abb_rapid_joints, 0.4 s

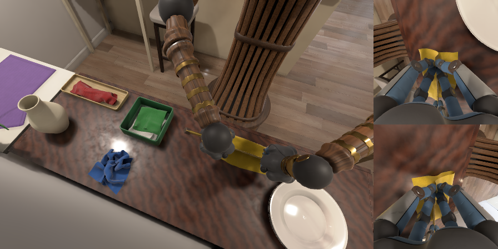R joints 18 79 -102 60 104 -89 -95, 724 -80 58, -38 6 -92, -65 69 32, 0, tips 0 -10 182, 13 1 182, 1 9 184, -11 -1 184. L joints 23 78 -99 62 100 -91 -99, 725 131 58, -38 -5 -92, 67 67 -32, 1, tips 0 11 181, 13 -3 181, 0 -9 182, -11 1 184. Torso joints 353. Base. Camera 1036 -112 745, -44 -15 -88, -35 93 2
T_ROB_R: MoveAbsJ [18.0,79.1,-102.1,59.7,104.0,-88.5,-95.1], vmax, fine, tool0;
T_ROB_R: g_MoveTo 0.0;
T_ROB_R: Set_thumb [0.0,-10.1,181.7];
T_ROB_R: Set_index [12.7,1.5,181.6];
T_ROB_R: Set_middle [1.0,9.5,183.5];
T_ROB_R: Set_ring [-11.3,-1.4,184.1];
T_ROB_L: MoveAbsJ [23.1,77.6,-99.5,61.7,99.9,-91.3,-98.7], vmax, fine, tool0;
T_ROB_L: g_MoveTo 0.7;
T_ROB_L: Set_thumb [0.0,11.2,181.1];
T_ROB_L: Set_index [13.0,-2.9,181.4];
T_ROB_L: Set_middle [-0.2,-9.0,181.9];
T_ROB_L: Set_ring [-10.6,1.3,184.0];
Set_torso [353.4];
Set_base [0.0,0.0,0.0];

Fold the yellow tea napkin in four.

T_ROB_R: MoveAbsJ [13.1,77.2,-101.4,48.7,103.9,-90.4,-101.0], vmax, fine, tool0;
T_ROB_R: Set_thumb [0.0,4.6,173.0];
T_ROB_R: Set_index [-6.1,0.2,171.5];
T_ROB_R: Set_middle [-0.3,-11.2,172.7];
T_ROB_R: Set_ring [12.4,-0.5,172.4];
T_ROB_L: MoveAbsJ [18.3,76.0,-98.9,51.5,99.6,-92.4,-103.9], vmax, fine, tool0;
T_ROB_L: g_MoveTo 0.0;
T_ROB_L: Set_thumb [0.0,-2.3,173.3];
T_ROB_L: Set_index [-6.2,-0.3,170.7];
T_ROB_L: Set_middle [-0.1,9.0,171.7];
T_ROB_L: Set_ring [11.0,0.0,172.8];
